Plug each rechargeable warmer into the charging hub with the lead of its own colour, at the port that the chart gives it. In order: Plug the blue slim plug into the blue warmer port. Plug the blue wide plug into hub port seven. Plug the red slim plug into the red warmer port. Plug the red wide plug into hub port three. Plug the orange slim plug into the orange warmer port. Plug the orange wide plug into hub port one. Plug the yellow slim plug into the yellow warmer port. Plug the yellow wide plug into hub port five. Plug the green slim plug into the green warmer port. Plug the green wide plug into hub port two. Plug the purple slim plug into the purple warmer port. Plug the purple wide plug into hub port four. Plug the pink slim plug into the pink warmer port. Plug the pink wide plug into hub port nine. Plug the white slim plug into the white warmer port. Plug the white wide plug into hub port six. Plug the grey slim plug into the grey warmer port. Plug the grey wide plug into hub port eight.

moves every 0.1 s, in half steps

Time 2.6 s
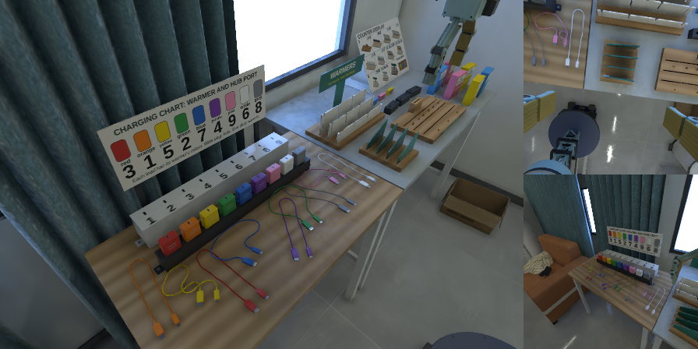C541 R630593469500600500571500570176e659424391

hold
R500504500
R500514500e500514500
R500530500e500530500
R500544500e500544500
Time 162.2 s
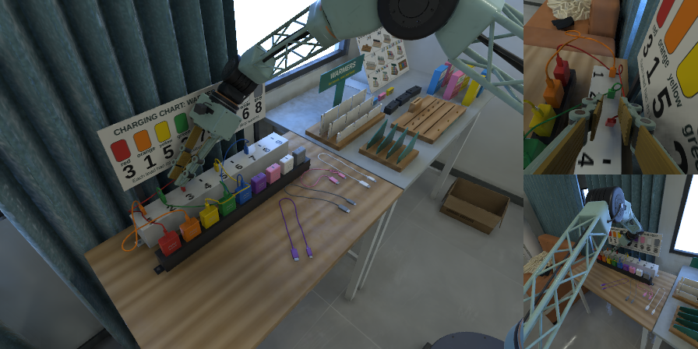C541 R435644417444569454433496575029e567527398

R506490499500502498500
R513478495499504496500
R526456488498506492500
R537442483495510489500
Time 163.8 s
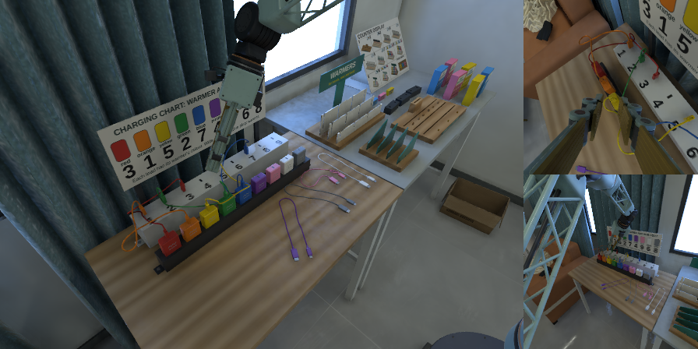C541 R467621405465586463490536593029e583492381

R548498484488524468500
R550506486489524470517
R554516487489524470500
R557524488489524470500
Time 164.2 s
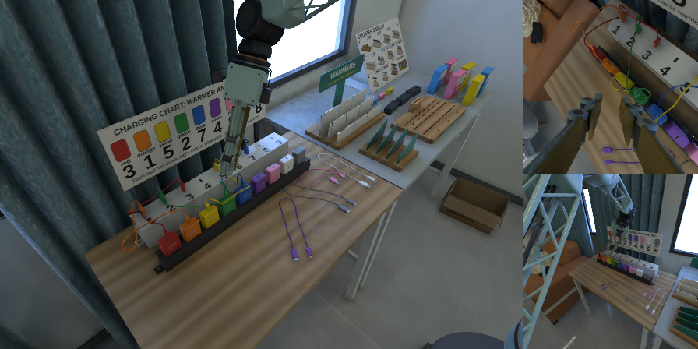C541 R477622402476589461514543589039e585489380

R555526489489524470500
R557526488488524468500
R557528488488524468500
R555528489489524470500
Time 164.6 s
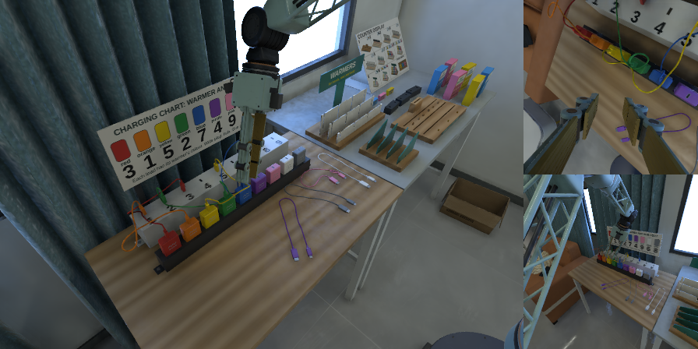C541 R487626400485590458536544582046e585490381

R555528489489524470500
R557528488489524470500
R557528490489524470500
R557526490489524470500
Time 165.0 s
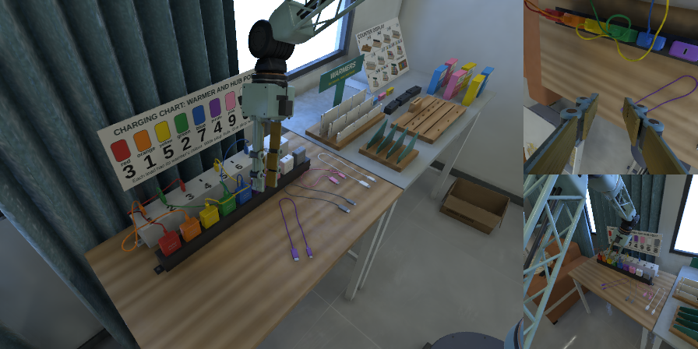C541 R500632398495588453561540568046e585491383

R557526490489524470500
R557528488488524468500
R555528491489526470500
R553534489489524470500
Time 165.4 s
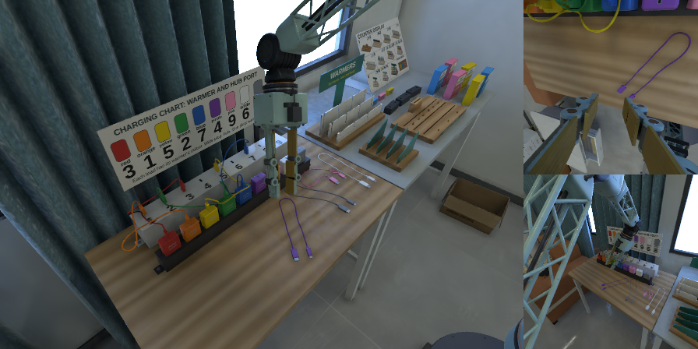C541 R512638396503584446580530552046e585494387

R550546492489524470500
R540558495489524470500
R534572498489524470500
R529580499489524472500
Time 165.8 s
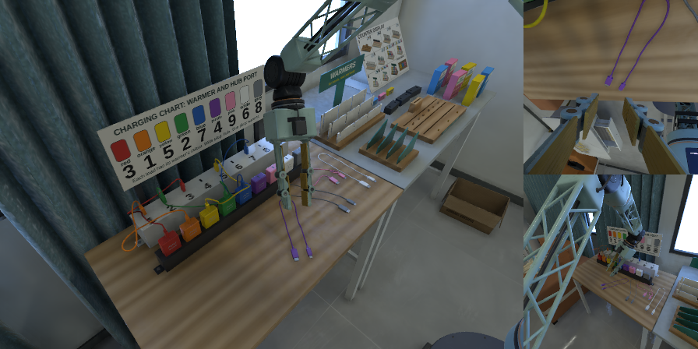C541 R521649394510579439592516535046e582502394

R523580501490524474500
R519570502493520479500
R515550503494514485500
R511532502498508490500
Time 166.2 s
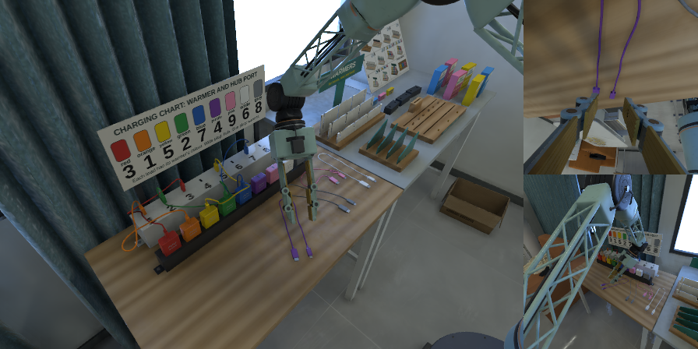C541 R525663395513573432598502520046e577515402

R504514501
R500504498502502500500
hold
hold
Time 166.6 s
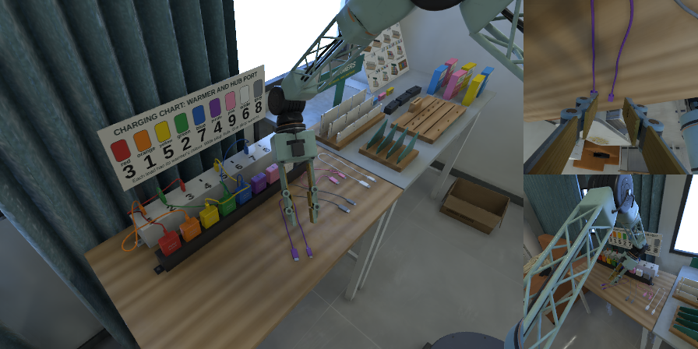C541 R525665395513572432598500518046e577517403

R503508487500500500478
R506516472
R510530448500502500500
R514536437
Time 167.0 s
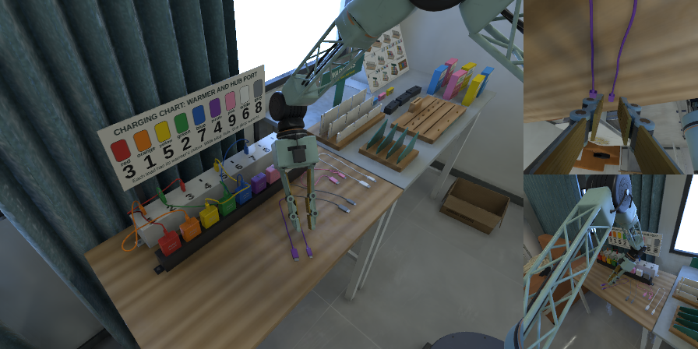C541 R526668389512572432598500518024e576516401

R513540441
R507536459
R503526479
R502514493
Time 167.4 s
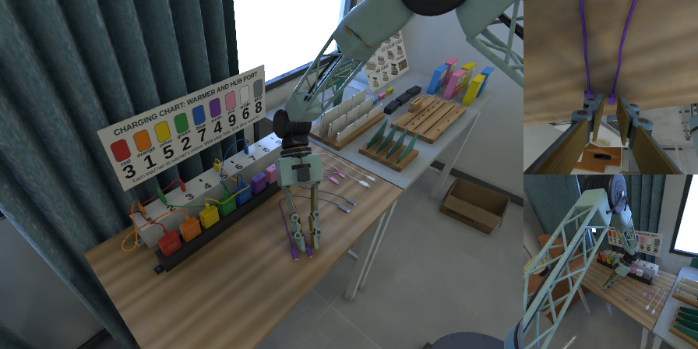C541 R528675380512572432598500517024e573518398

R500506500
R500504502500502500490
R500502500500502500490
R500502500500500500490
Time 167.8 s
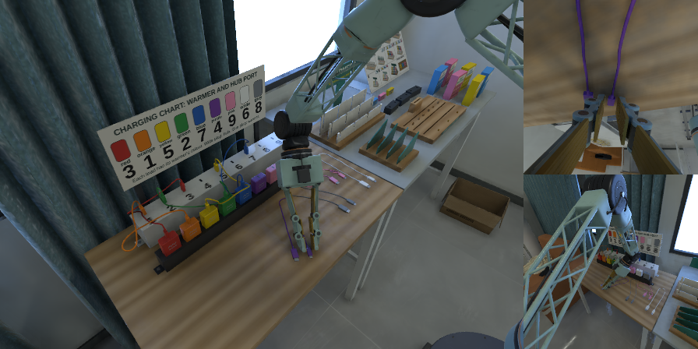C541 R528676380512572431599500517015e573518398

R498502500502500500485
R500502500
hold
hold
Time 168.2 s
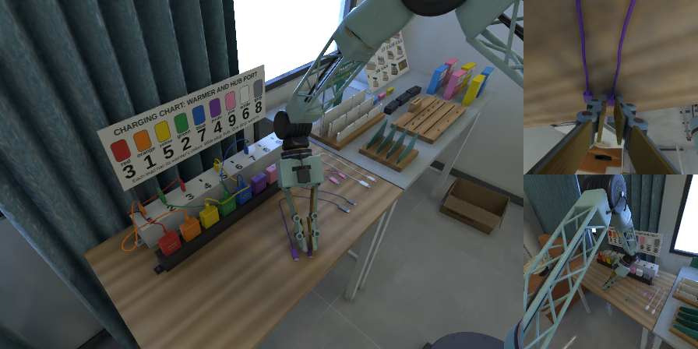C541 R528676380512572432599500517014e573517398

hold
hold
hold
hold
